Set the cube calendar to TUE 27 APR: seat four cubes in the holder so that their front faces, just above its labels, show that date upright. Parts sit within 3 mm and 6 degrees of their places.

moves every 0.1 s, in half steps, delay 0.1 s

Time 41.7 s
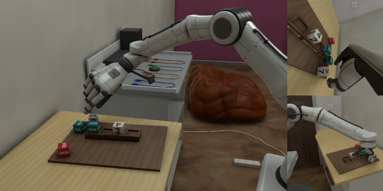C522 R448619512447583518451487414037t521526677i521607678m509562605r486557593l469556584e563533463

R494494497494534484500
R496496496494532484500
R497496497494534484500
R496496496494534484500
R494496497495534486500
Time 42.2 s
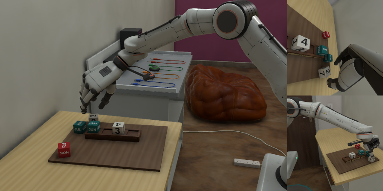C522 R448619512465591525427491432037t521526677i521607678m509562605r486557593l469556584e563528458

R494496497494536487500
R496498496495536488500
R497498497496536490500
R497500497495536491500
R497500497496536493500
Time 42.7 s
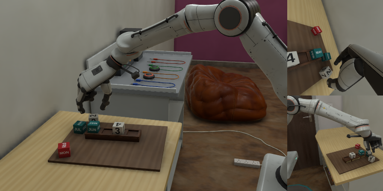C522 R447619512487595527407497464037t521526677i521607678m509562605r486557593l469556584e562525452

R497500497497532494500
R499498499497528497500
R500498500499520499500
R501498499500512500500
R501498499
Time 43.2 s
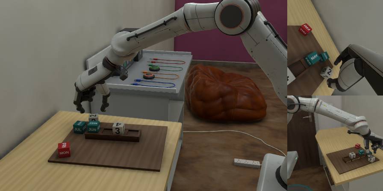C522 R447620512496597526401499487037t521526677i521607678m509562605r486557593l469556584e562523448

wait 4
R503498500
hold
hold
R503512500499500499500t500506500i500494500
R503526500
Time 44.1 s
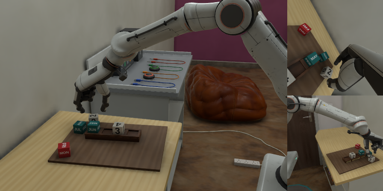C522 R447620512496597526401500487036t521527677i521606678m509562605r486557593l469556584e562524449

R500536500t500506500i500494500
R500534500t500505500i500494500
R501530499t500505500i500494500
R504520499t500505500i500494500
R501508499t500505500i499494500
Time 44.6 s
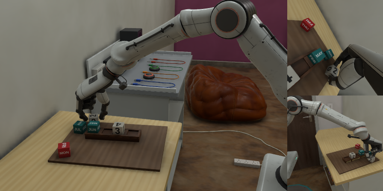C522 R447629512497597525401500487023t521535677i522597678m509562605r486557593l469556584e560526450

Rt500505500i500494500
Rt500505500i500493500
Rt500503499i500496499
Rt501507498i501492497m500500497r500500498l501500498
R503498500t501512497i502488496m500499495r500500496l501501496
